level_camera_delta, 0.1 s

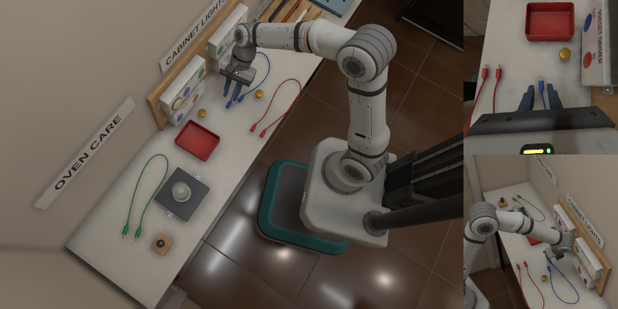R 58 972 536, -18 89 -41, -91 0 42, 26. Base. Camera 1036, 6 95 31, 100 -6 0

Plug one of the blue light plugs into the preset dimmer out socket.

R499507501500500500500 B500500500
